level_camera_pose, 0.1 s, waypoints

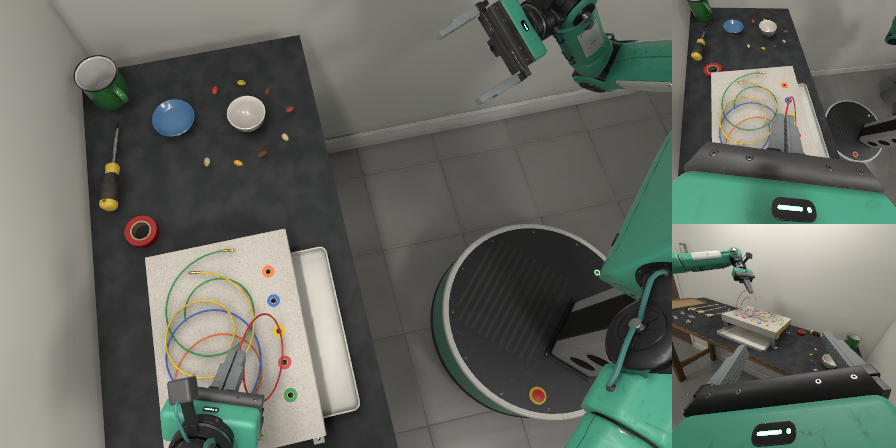R 205 672 496, -83 7 -55, -54 -34 77, 110. L -137 701 42, 8 70 71, 99 1 -12, 1. Camera 1746, 0 95 32, 100 0 0
R551668374417507445446466577110 L466675260508570571599501488001

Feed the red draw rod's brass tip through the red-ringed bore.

L475667262518577562596500473000
